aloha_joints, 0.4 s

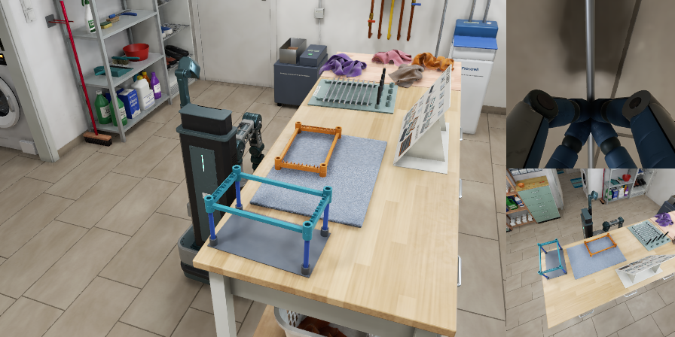R joints -33 33 74 102 0 4 -59, 517 90 101, 0 0 -100, 52 86 0, 3, tips 0 -11 156, 11 0 156, 0 11 156, -10 0 157. Torso joints 95. Base. Camera -1591 -917 1812, 75 37 -55, 42 -91 -4
[-0.579, 0.581, 1.284, 1.788, 0.001, 0.067, -1.031, 0.02, 0.000, -0.011, 0.156, 0.011, 0.000, 0.156, 0.000, 0.011, 0.156, -0.010, 0.000, 0.157, 0.095, 0.000, 0.000, 0.000]

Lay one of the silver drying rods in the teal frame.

[-0.574, 0.573, 1.265, 1.805, 0.001, 0.069, -1.029, 0.00, 0.000, -0.003, 0.152, -0.003, 0.000, 0.148, 0.000, -0.002, 0.148, 0.005, 0.000, 0.148, 0.114, 0.000, 0.000, 0.000]
